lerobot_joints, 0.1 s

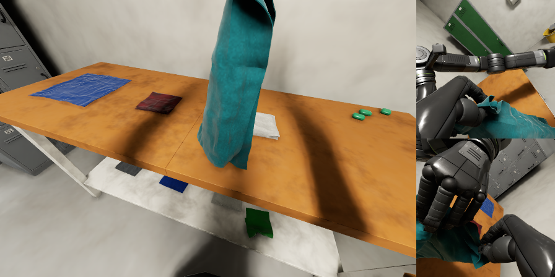R joints 142 22 -63 43 106 -101 -24, 554 -148 1256, 14 6 -99, 47 87 12, 0, tips 16 41 125, 19 55 126, 4 50 126, -13 47 122, -27 49 110. L joints 137 1 -57 43 131 -92 -39, 444 -101 1251, 1 -32 -95, 31 90 -30, 0, tips 8 -47 121, 20 -53 126, 3 -59 127, -13 -49 122, -28 -52 109. Torso joints 137. Head -10 30. Camera 204 -16 1213, 71 -15 -69, -16 -99 4
{"right_j1.pos": 141.6, "right_j2.pos": 21.7, "right_j3.pos": -63.1, "right_j4.pos": 42.9, "right_j5.pos": 106.1, "right_j6.pos": -101.3, "right_j7.pos": -23.9, "right_grip.pos": 0, "right_thumb_x.pos": 15.9, "right_thumb_y.pos": 41.2, "right_thumb_z.pos": 124.8, "right_index_x.pos": 19.4, "right_index_y.pos": 55.1, "right_index_z.pos": 126.3, "right_middle_x.pos": 4.3, "right_middle_y.pos": 50.2, "right_middle_z.pos": 125.7, "right_ring_x.pos": -12.6, "right_ring_y.pos": 46.6, "right_ring_z.pos": 121.8, "right_little_x.pos": -27.2, "right_little_y.pos": 48.8, "right_little_z.pos": 109.5, "left_j1.pos": 137.3, "left_j2.pos": 0.7, "left_j3.pos": -57.2, "left_j4.pos": 43.0, "left_j5.pos": 131.4, "left_j6.pos": -92.1, "left_j7.pos": -39.4, "left_grip.pos": 0, "left_thumb_x.pos": 8.3, "left_thumb_y.pos": -46.8, "left_thumb_z.pos": 120.8, "left_index_x.pos": 20.1, "left_index_y.pos": -53.3, "left_index_z.pos": 125.8, "left_middle_x.pos": 3.3, "left_middle_y.pos": -58.5, "left_middle_z.pos": 127.0, "left_ring_x.pos": -13.3, "left_ring_y.pos": -48.8, "left_ring_z.pos": 122.0, "left_little_x.pos": -27.8, "left_little_y.pos": -51.6, "left_little_z.pos": 109.5, "t1.pos": 136.9, "pan.pos": -9.8, "tilt.pos": 29.7}

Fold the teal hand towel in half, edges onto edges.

{"right_j1.pos": 141.3, "right_j2.pos": 22.2, "right_j3.pos": -63.0, "right_j4.pos": 44.2, "right_j5.pos": 106.1, "right_j6.pos": -101.0, "right_j7.pos": -23.2, "right_grip.pos": 0, "right_thumb_x.pos": 19.8, "right_thumb_y.pos": 74.7, "right_thumb_z.pos": 107.2, "right_index_x.pos": 19.6, "right_index_y.pos": 34.3, "right_index_z.pos": 117.1, "right_middle_x.pos": 4.8, "right_middle_y.pos": 41.3, "right_middle_z.pos": 120.8, "right_ring_x.pos": -12.6, "right_ring_y.pos": 47.3, "right_ring_z.pos": 121.8, "right_little_x.pos": -27.1, "right_little_y.pos": 49.2, "right_little_z.pos": 109.1, "left_j1.pos": 137.5, "left_j2.pos": 0.2, "left_j3.pos": -57.3, "left_j4.pos": 41.9, "left_j5.pos": 131.0, "left_j6.pos": -92.2, "left_j7.pos": -40.1, "left_grip.pos": 0, "left_thumb_x.pos": 18.4, "left_thumb_y.pos": -68.5, "left_thumb_z.pos": 109.9, "left_index_x.pos": 19.6, "left_index_y.pos": -34.2, "left_index_z.pos": 117.1, "left_middle_x.pos": 4.5, "left_middle_y.pos": -46.0, "left_middle_z.pos": 120.8, "left_ring_x.pos": -12.9, "left_ring_y.pos": -47.2, "left_ring_z.pos": 121.2, "left_little_x.pos": -27.1, "left_little_y.pos": -49.9, "left_little_z.pos": 108.8, "t1.pos": 136.9, "pan.pos": -9.9, "tilt.pos": 29.8}
